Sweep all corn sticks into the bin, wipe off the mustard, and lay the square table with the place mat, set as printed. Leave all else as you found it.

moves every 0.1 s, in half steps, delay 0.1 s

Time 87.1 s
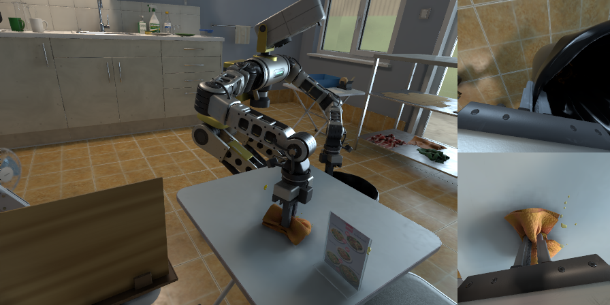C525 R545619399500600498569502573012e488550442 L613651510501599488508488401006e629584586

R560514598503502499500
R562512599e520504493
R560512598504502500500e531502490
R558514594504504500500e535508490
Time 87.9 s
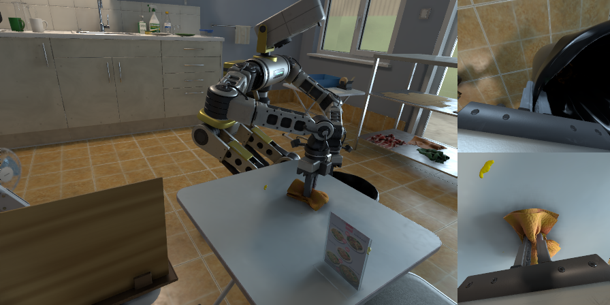C525 R567619433501600499571500571012e496551440 L612651510501599488508488401006e629584586

R525512431502502501500
R528514408499504502500
R530512397
R531512396
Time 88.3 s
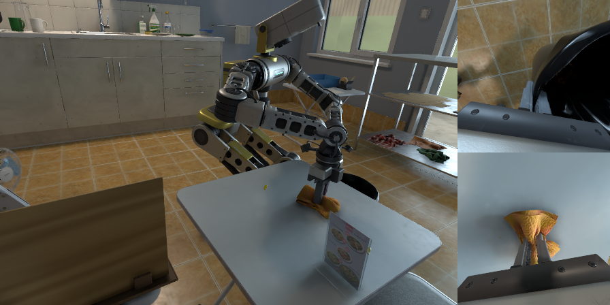C525 R573619421500600500571499570012e504553439 L613651511501599488508488401006e629584586

R532512394496502500500
R533512392492504498500
R532512390482504492500
R532510390469502485500
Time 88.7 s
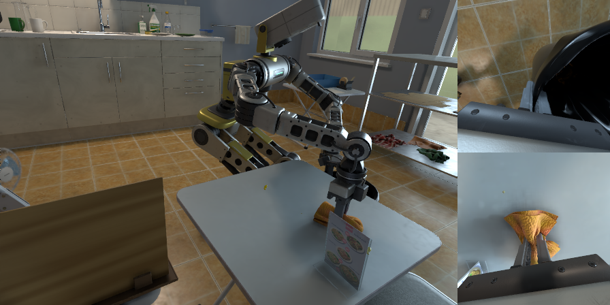C525 R579619402501600499572500569012e520555439 L613651511501599488508488401006e629584586

R528508408468502484500
R523508435477502487500
R513508464488502493500
hold
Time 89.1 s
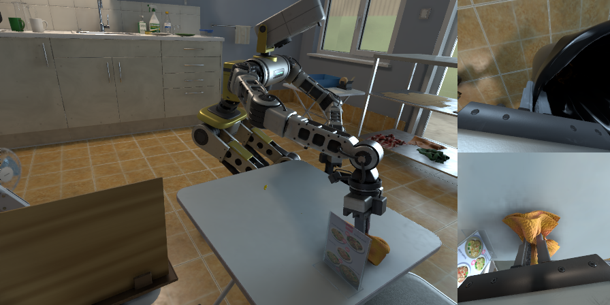C525 R586619380511597480573505568012e528556440 L613651510501599488508488401006e629584586

R502508497497500501500
hold
R500510500
hold
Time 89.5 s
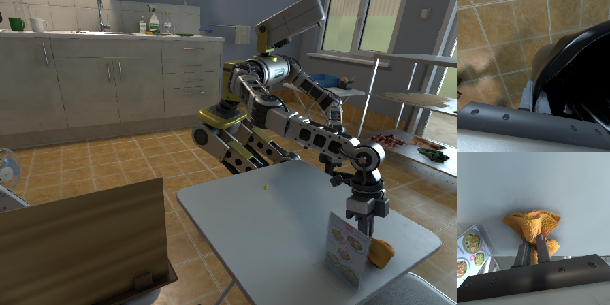C525 R587619378512597477573507568012e528557440 L613651510501599488508488401006e629584586

hold
R500510521507502504500e500494500
R504510534513502505500
R519510515504500500500
R536508485489500491500
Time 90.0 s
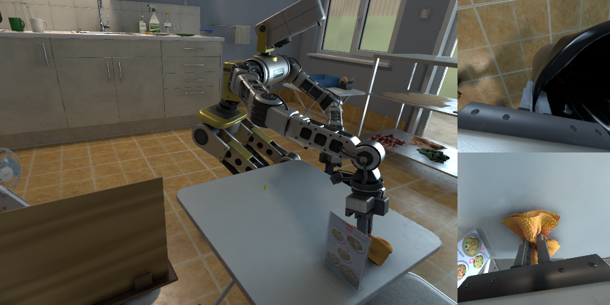C525 R587619381511597480574506567012e528555440 L613651510501599488508488401006e629584586

R544506463477502485500
R537506454471502482500
R515508474483502490500
R486508501503502502500
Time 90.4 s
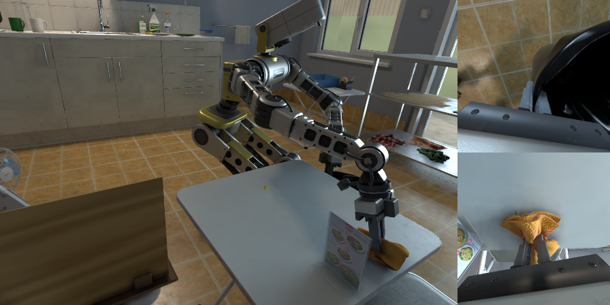C525 R594619375519593468575507566012e531557441 L613651510501599488508488401006e629584586

R452512533525502516500
R426514559541502525500
R412512575541502525500
R409514577536502522500e431490492
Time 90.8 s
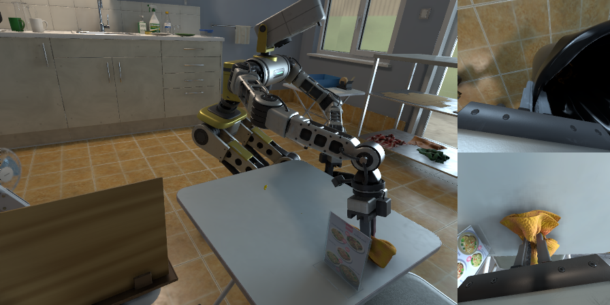C525 R586619381512597480575505566012e527556440 L613651510501599488508488401006e629584586

R407514576526502515500e414488491
R409512577517502510500
R412512579510504506500
R419514583
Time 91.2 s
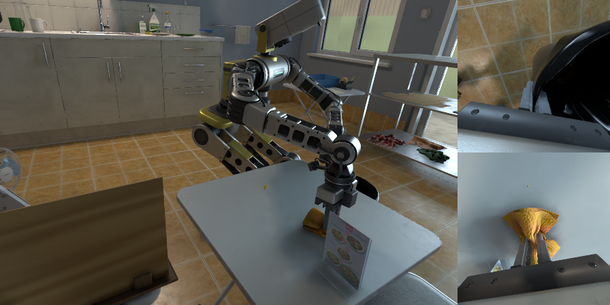C525 R568619396502600497575501566012e508553438 L613651510501599488508488401006e629584586

R427514590
R433512595505502503500
R437512597
R438514598505502503500
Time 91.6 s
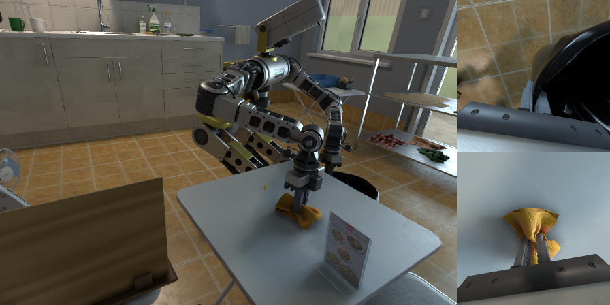C525 R553619414502600498576500565012e487549443 L613651510501599488508488401006e629584586

R439512597
R445512595503504504500
R464514597
R488512599
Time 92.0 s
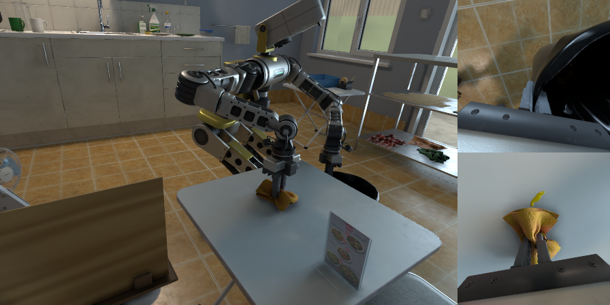C525 R541619433501600498577501563012e473543449 L613651510501599488508488401006e629584586

R504512596505502503500
R506512588
R499512559504502500500
R486512522
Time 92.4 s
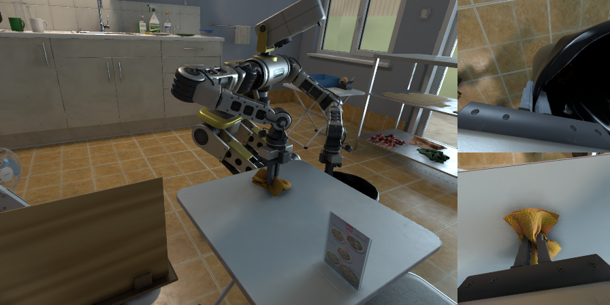C525 R540619452500600498578501562012e472542450 L613651510501599488508488401006e629584586

R461512483e469492522
R438512456
R423512437501504503500
R415512430
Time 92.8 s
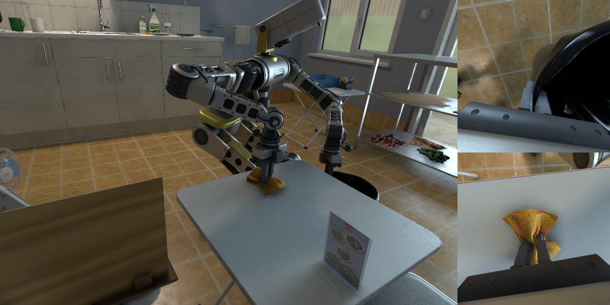C525 R534620450501600499578499562012e466540455 L613651511501599488508488401006e629584586

R414512429501504503500
R420512435e474486531
R440512451e486498517
R468512471
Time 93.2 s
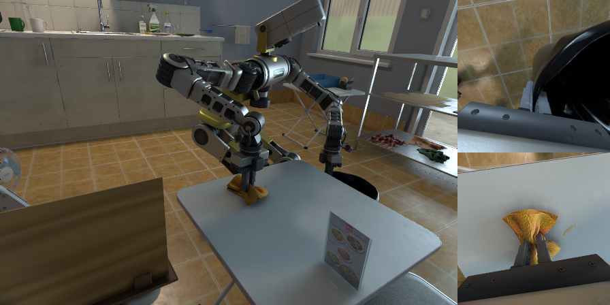C525 R517620435501600500579499561012e458535464 L613651510501599488508488401006e629584586

R505512496
R537512516501502503500
R561510530
R566504534503502499500
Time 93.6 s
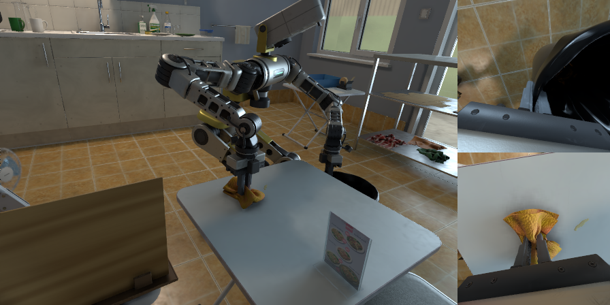C525 R517620433500600499580501560012e458535463 L613651510501599488508488401006e629584586

R548482525
R523458513
R501440503500502500500
R481438496
